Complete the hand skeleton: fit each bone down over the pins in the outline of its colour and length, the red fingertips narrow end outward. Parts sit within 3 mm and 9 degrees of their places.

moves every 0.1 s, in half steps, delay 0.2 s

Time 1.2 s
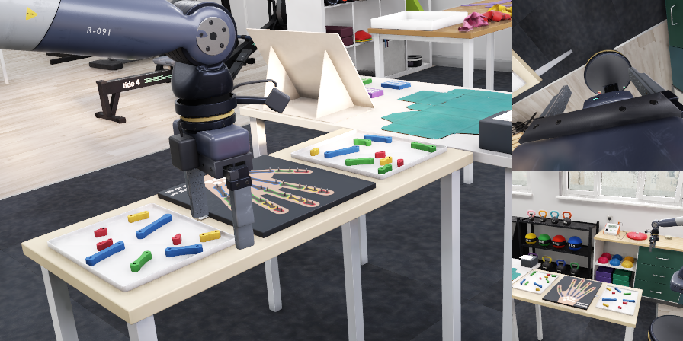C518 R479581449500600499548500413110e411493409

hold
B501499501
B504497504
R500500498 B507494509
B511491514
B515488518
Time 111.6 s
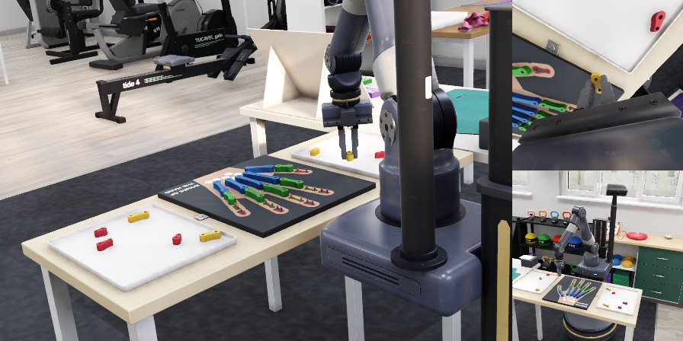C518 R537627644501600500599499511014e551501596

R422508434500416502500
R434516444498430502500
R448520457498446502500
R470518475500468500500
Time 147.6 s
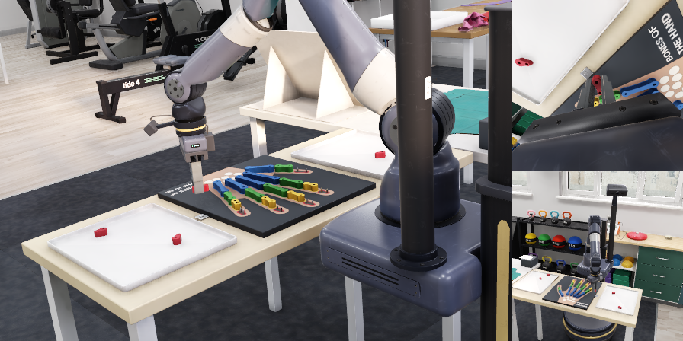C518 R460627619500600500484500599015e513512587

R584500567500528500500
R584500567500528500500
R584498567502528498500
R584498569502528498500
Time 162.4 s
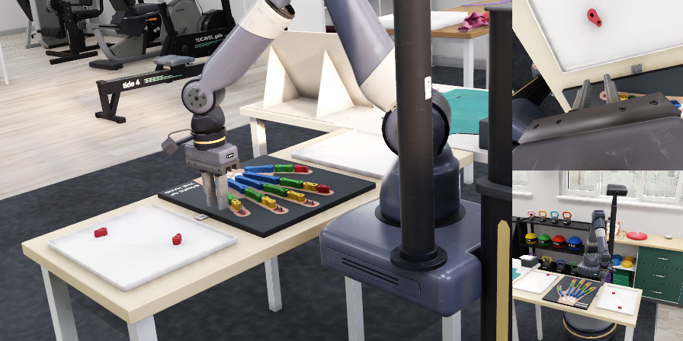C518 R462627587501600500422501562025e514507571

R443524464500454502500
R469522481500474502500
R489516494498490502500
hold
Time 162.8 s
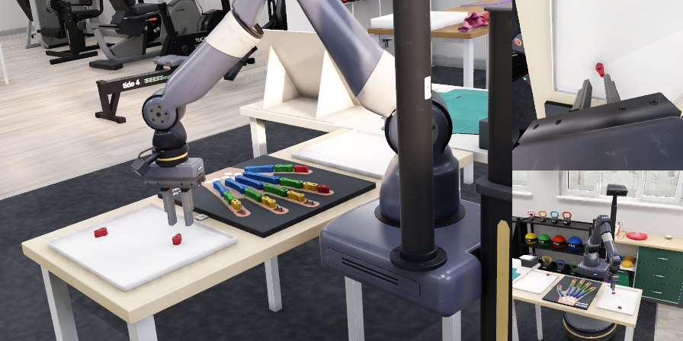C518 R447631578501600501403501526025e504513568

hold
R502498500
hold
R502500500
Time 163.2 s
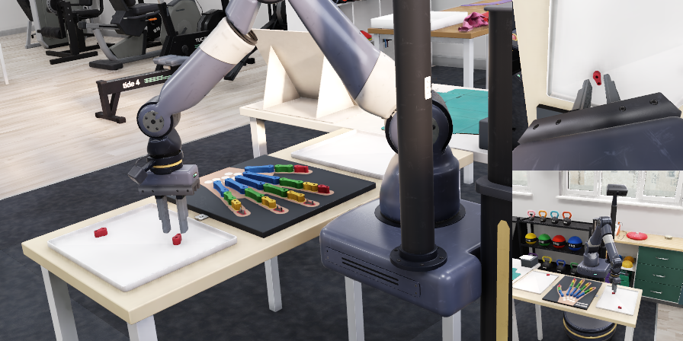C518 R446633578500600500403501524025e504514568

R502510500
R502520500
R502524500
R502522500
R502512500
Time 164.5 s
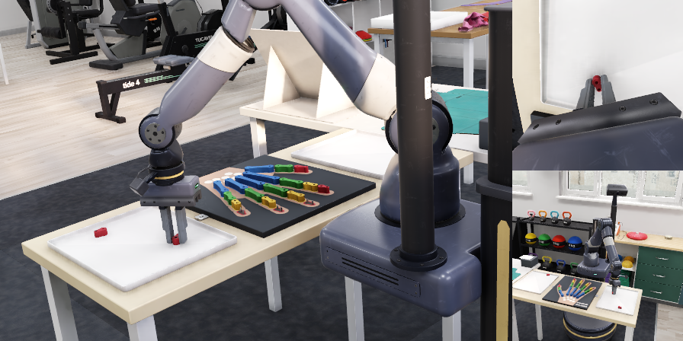C518 R446638578500600500403500524015e501516569

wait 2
R502486500
R502472500
R506462501500504500500
R515456507500512500500
R537458518500534500500
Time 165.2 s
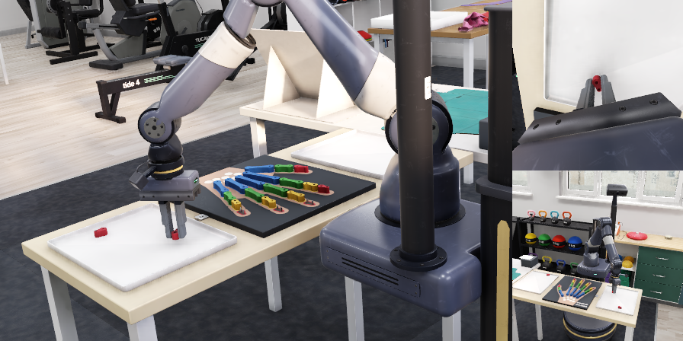C518 R446634578501600500403500525015e504514568

R564466529500556500500
R583482538500574500500
R594494542500584500500
R596498544500586498500
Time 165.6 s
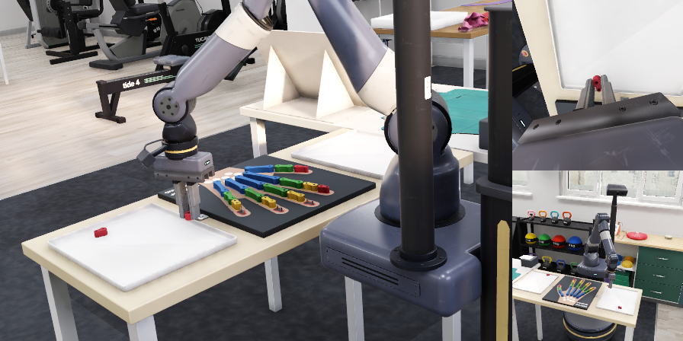C518 R459627583500600500420500560015e514506570

R598498545500588498500
R596500544500588500500
R598500545500588500500
R596498544500588498500
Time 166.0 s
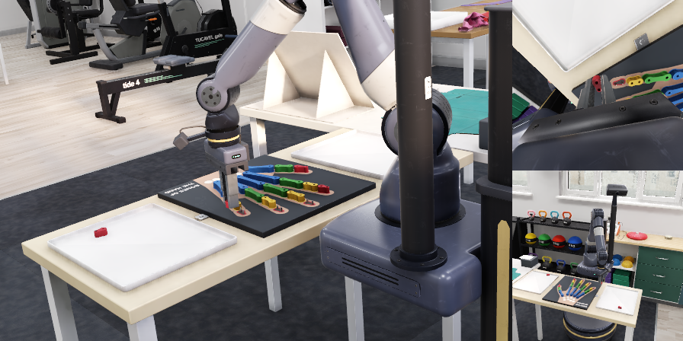C518 R479627592500600500474500596015e526501573

R598500545500588498500
R596504546500586500500
R594508544500584500500
R579514538502572498500
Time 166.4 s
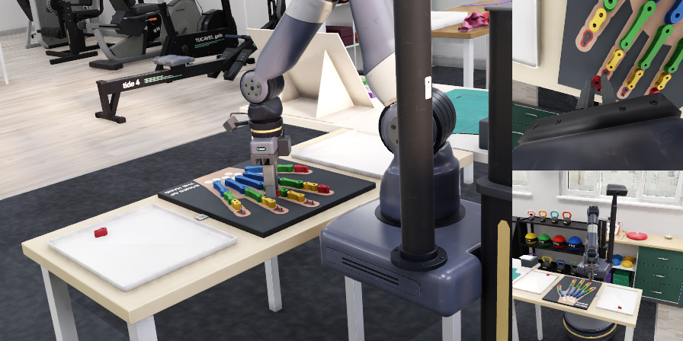C518 R501627601500600499539501592015e537497576

R562520529502556498500
R535518518500532498500
R515512509
R502506502500502500500
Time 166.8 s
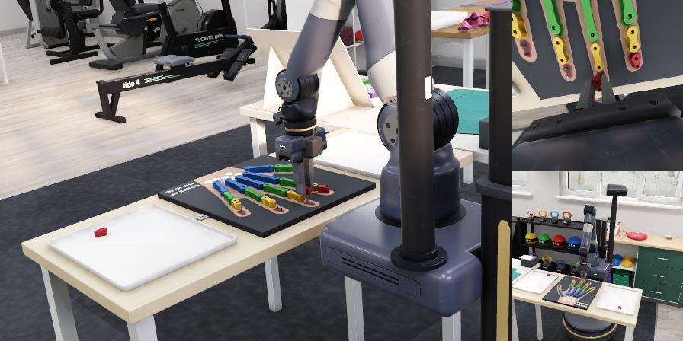C518 R514631607500600500573500568015e541497580

hold
hold
hold
R502504500500502500500
R502510500
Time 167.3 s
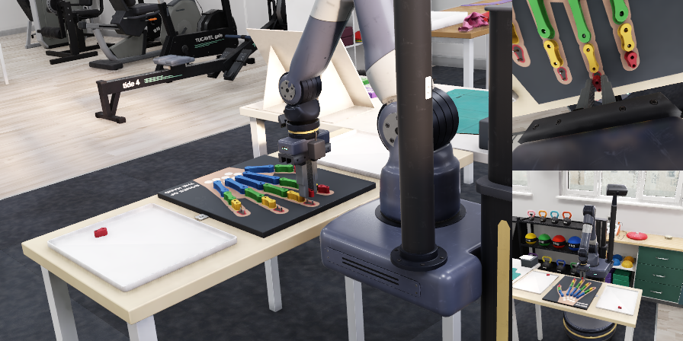C518 R514632607500600500574500567015e540498581

R500514500
R500514500
R502514500
R502514500
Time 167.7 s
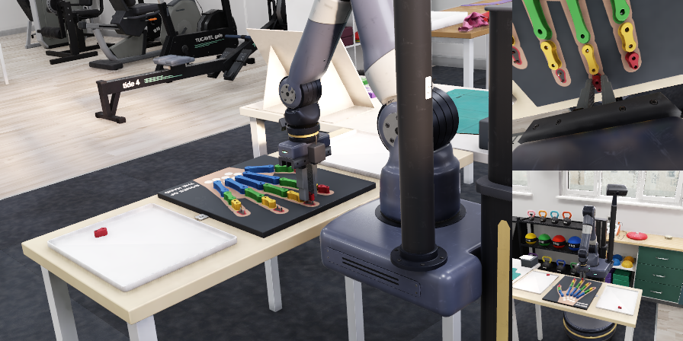C518 R514634607500600500574500567015e538499583

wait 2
R500502500
hold
R500502500500500500510
R500500500500502500507
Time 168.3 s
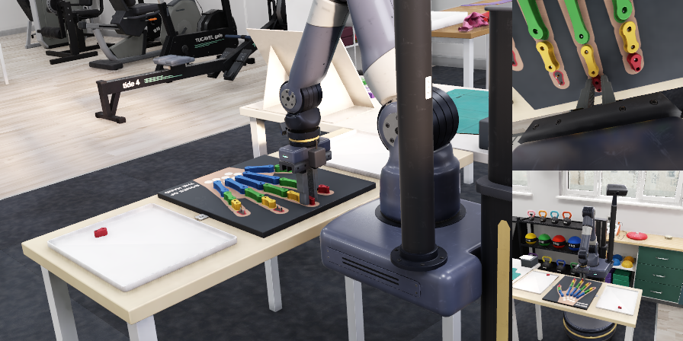C518 R514636607500600500574500567015e537500585

hold
R502498500
hold
hold
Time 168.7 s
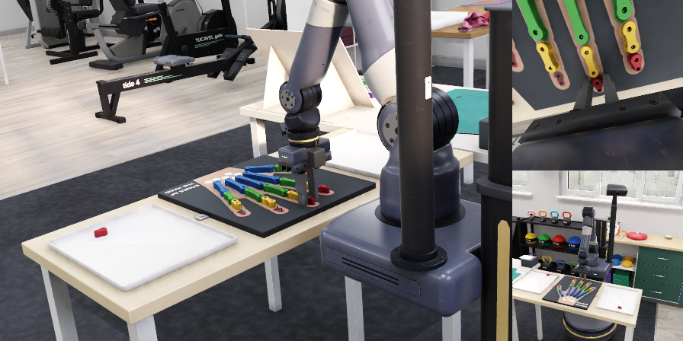C518 R514636607500600500575500566022e536500585

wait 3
R500488500
R500478500
R498468500
R490466498500504500503
R466466494500514500500
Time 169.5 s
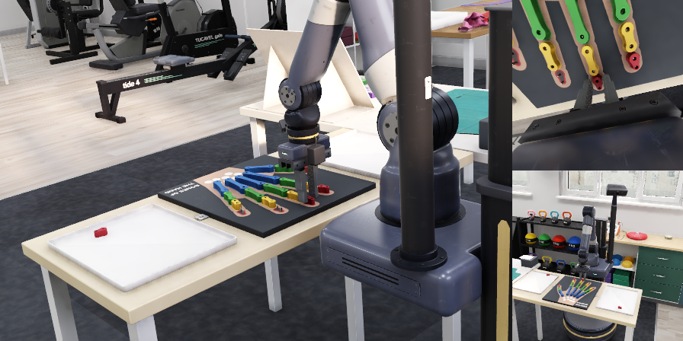C518 R514633607500600500575500566022e540498581

R442474492500526500500
R424486491500534500500
R416496490500536500500
R415500488500538500500
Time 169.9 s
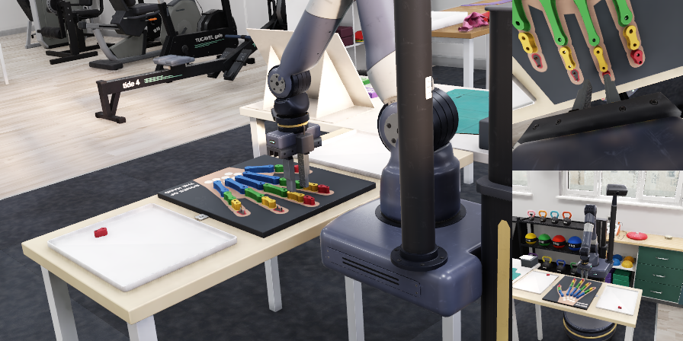C518 R505627606500600500583500555025e538497578

R413500487500540502500
R415500490500538502500
R415500490500538502500
R415500488500538500500
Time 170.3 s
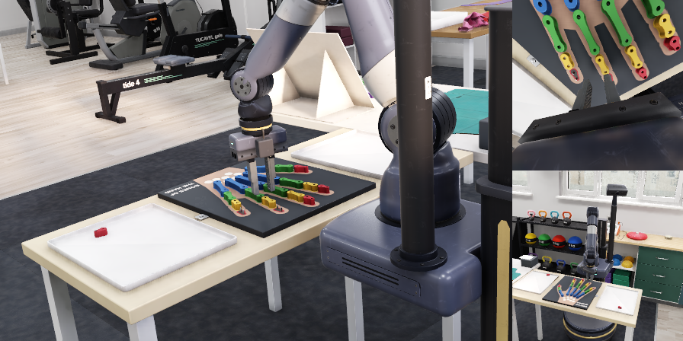C518 R486627604501600500596499529025e528501579

R415498488500538500500
R415498490500538502500
R415500490500540502500
R416500490500540502500
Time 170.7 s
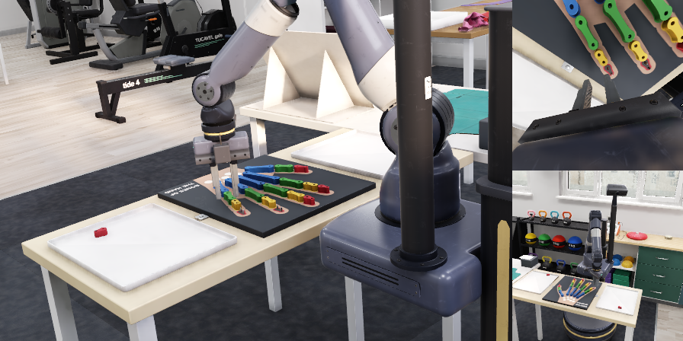C518 R467627602501600500600499501025e517507579

R415498490500538502500
R415498490500538500500
R416500490500538500500
R416500490500538502500
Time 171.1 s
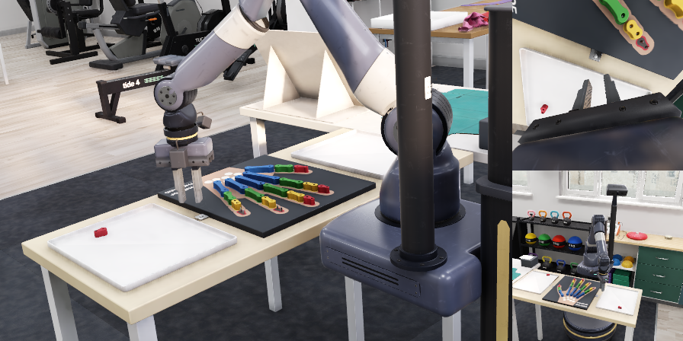C518 R448627601501600500596499472025e506514579

R416498490500538502500
R415498488500538502500
R417500488500538502500
R416504490500538500500
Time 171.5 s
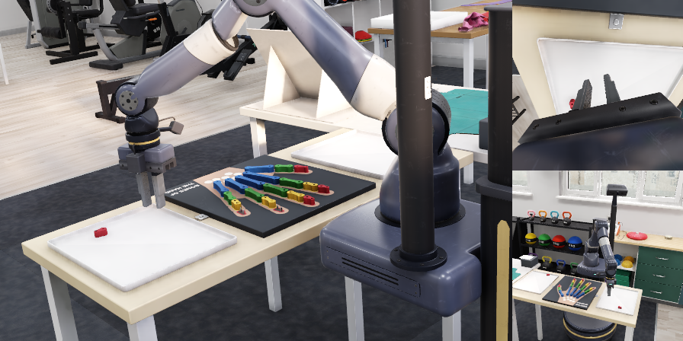C518 R429627599501600500584499445025e495524578

R418510490500536500500
R432520493502532502500
R448524493502524502500
R470520495500514502500
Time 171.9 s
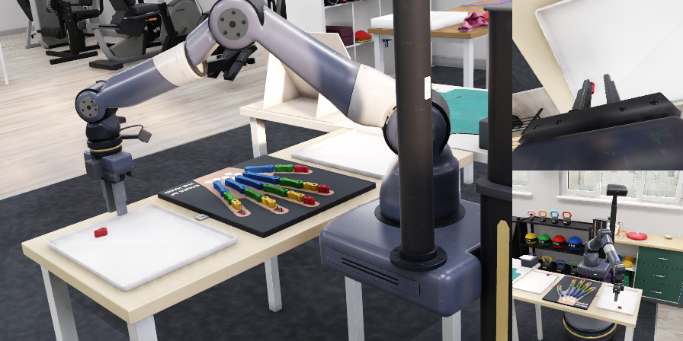C518 R410629597501600500565499424025e484539578

R490512498
R500504500
R502502500500500500500
hold
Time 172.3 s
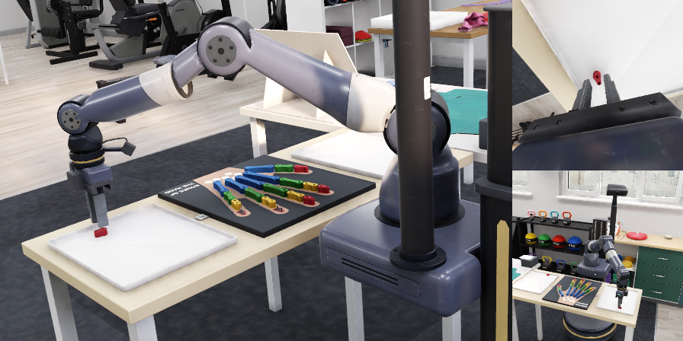C518 R404633596501600500558500419025e481545578

hold
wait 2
R504496499
hold
hold
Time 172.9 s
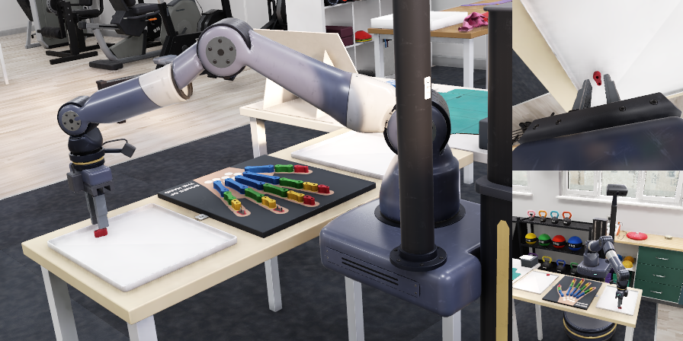C518 R404633596501600500558500419025e481545578

hold
R502508500
R502518500
R502524500
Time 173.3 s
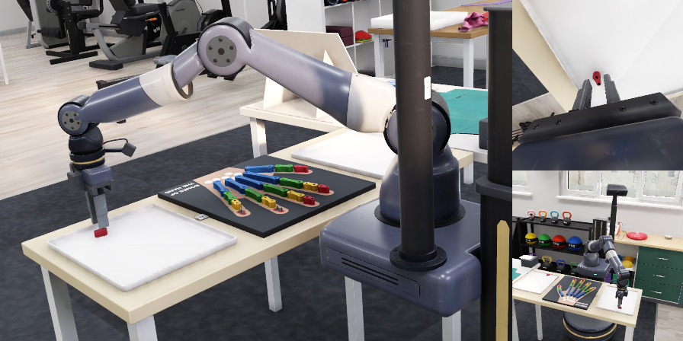C518 R405634596501600500558500419025e481545578

R502520500
R504512499
hold
R502498500
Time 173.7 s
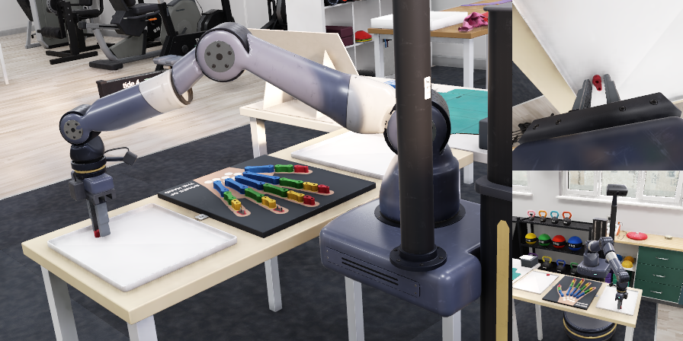C518 R405638596501600500558500419025e480547578

R502498500500500500475
hold
hold
hold
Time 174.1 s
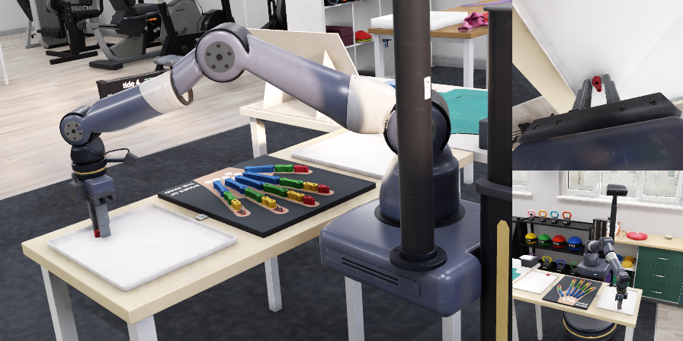C518 R405638596501600500558500419016e480547578

hold
hold
R502486500
R502472500
R506458499500498502500
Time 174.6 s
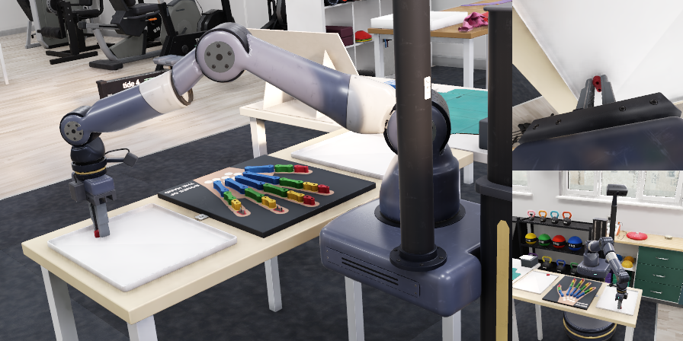C518 R405638596501600500558500419015e480547578

R516454501500494502500
R540458503500482500500
R566468505500468498500
R588480509500460500500
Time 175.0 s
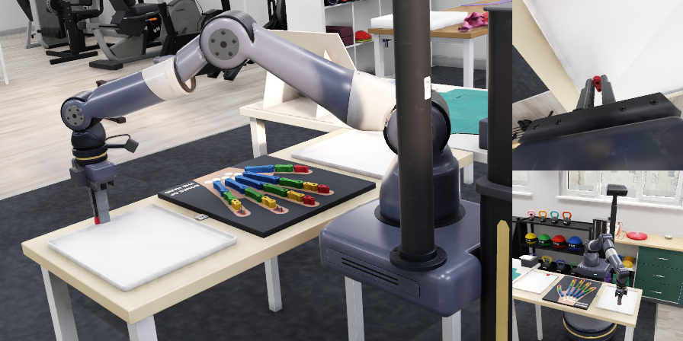C518 R409629596500600500563500423015e485538577

R598492508500454500500
R602496509500452500500
R602498509500454498500
R604498509500452498500
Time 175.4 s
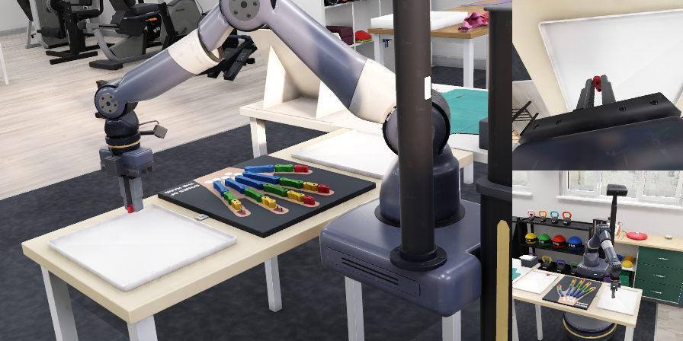C518 R429627598500600500585500448015e497522578

R602498509500452500500
R602498509500452500500
R604498509500452498500
R600498509500452498500
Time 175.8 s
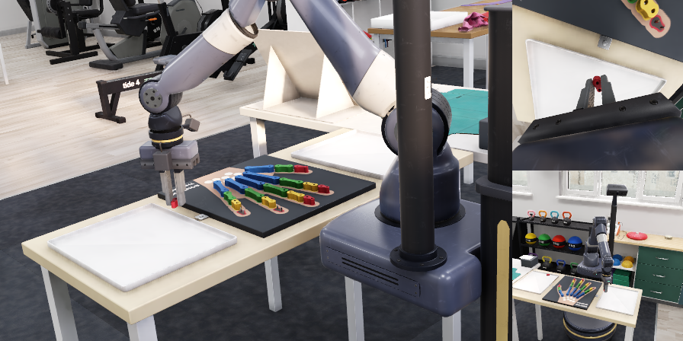C518 R451627599500600500598500481015e509511578

R600498509500452500500
R602500509500452500500
R602500509500452500500
R600502509500454498500
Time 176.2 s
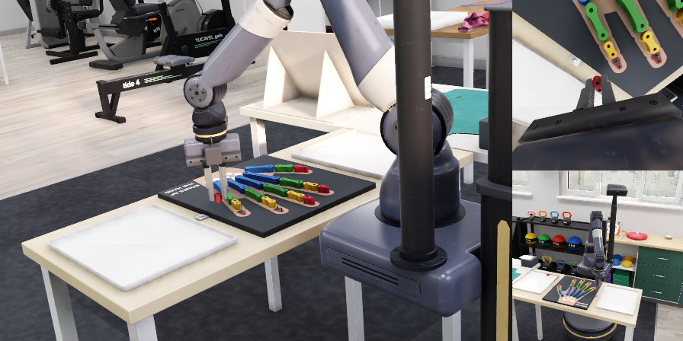C518 R473627601500600500598500518015e522504577

R598508508500454498500
R584514508500460500500
R566518507500468500500
R538516504500482498500
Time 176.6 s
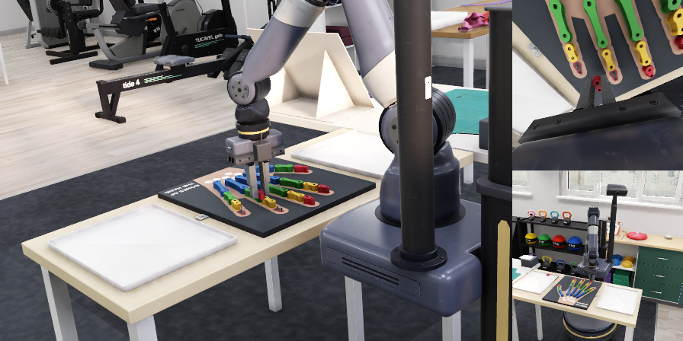C518 R493629602500600500587500549015e532499577

R514512502
R504506501
R502502500500500500500
hold
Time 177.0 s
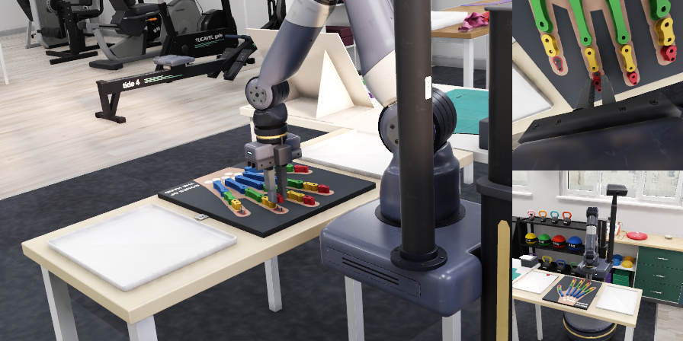C518 R498631602501600500583499556015e532500579

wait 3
R500500500
hold
R500500500
hold
hold
R500506500
R502510500500498500500
R502512500
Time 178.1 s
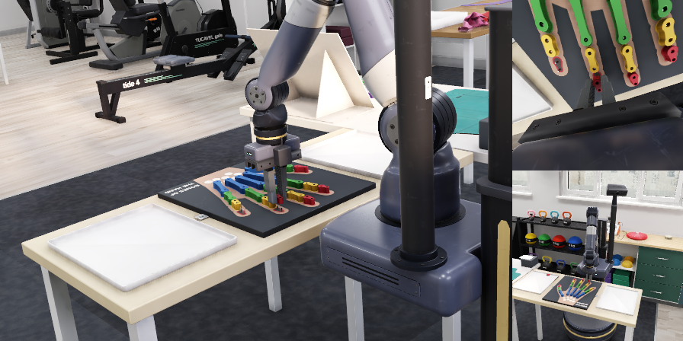C518 R498632602501600500583499556015e531500579

R502512500
R500514500
R500514500
R502510500
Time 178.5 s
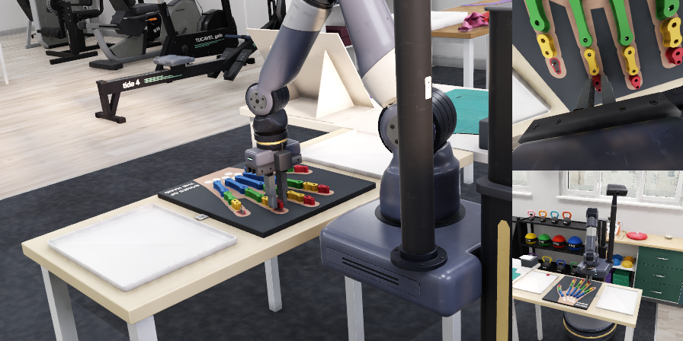C518 R498635602501600500582499557015e529501581

hold
R502502500
hold
R502502500500500500510
R502502500500500500507
R502500500
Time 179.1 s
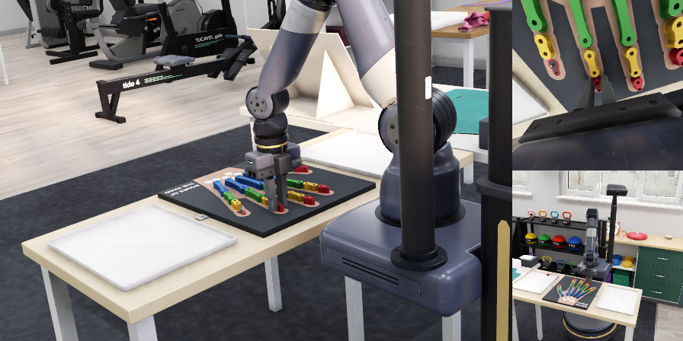C518 R497636602501600500582499557015e528502581

hold
hold
hold
hold
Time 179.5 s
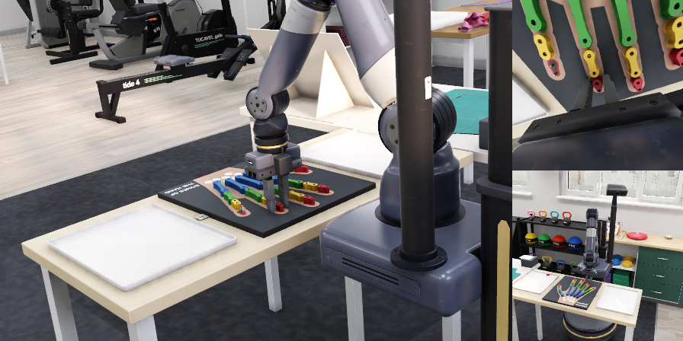C518 R498636602501600500582499557022e528502582

hold
R502488500
R502478500
R506470503500502500500
R511466508500504500500
R532468526500512502500
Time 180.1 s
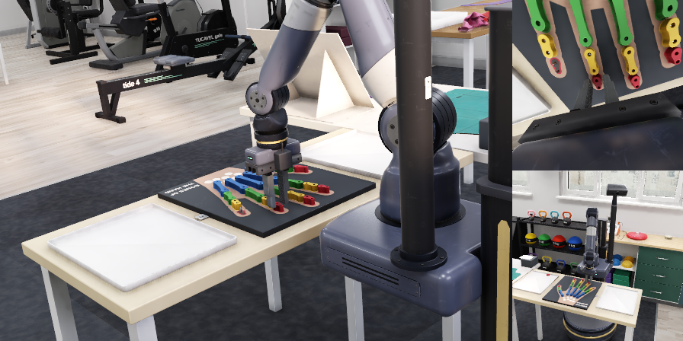C518 R498632603501600500583499556022e531500579

R554476543500520500500
R570486556500524500500
R579494562500528500500
R584498567500530500500
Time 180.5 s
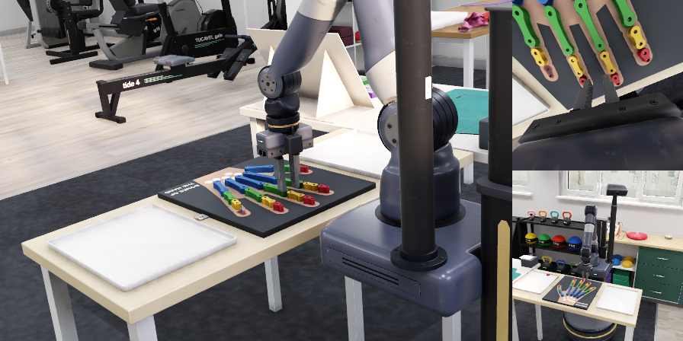C518 R508627610500600500589500545022e541497579

R584500567500530498500
R582502566500528498500
R582502566500528498500
R584500565502530498500
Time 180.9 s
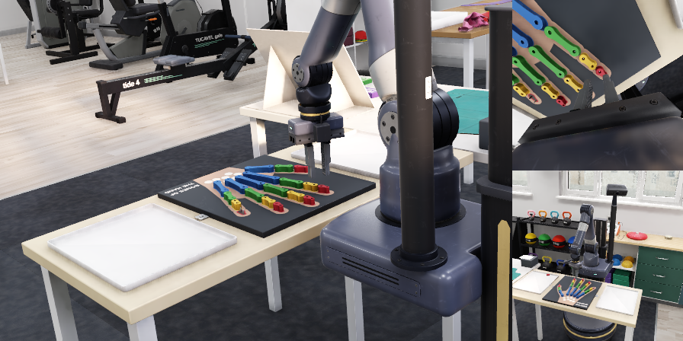C518 R526627624500600499597500524022e548497585

R584500565502530498500
R582500566500528498500
R582500566500528498500
R582500566500530498500
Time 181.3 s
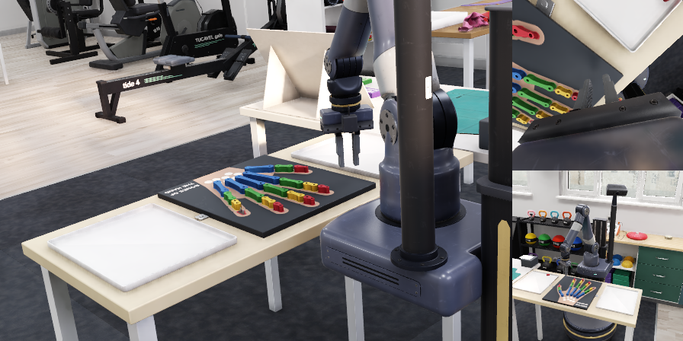C518 R544627638500600499600500503022e554499592

R582502565500530500500
R584506567502530500500
R579512562502528498500
R566520554500524498500
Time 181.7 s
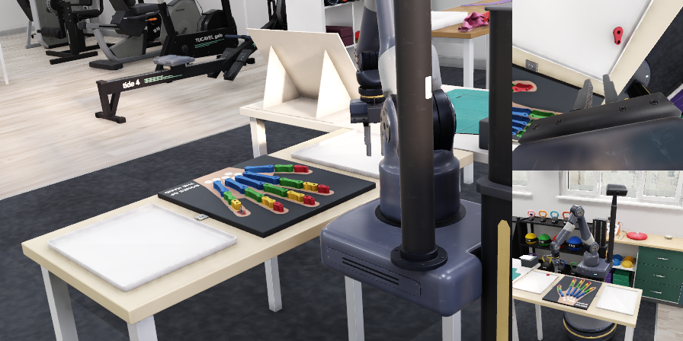C518 R562627652499600499598501480022e562502600

R552526541500518498500
R531522523500510498500
R511514508
R502508502
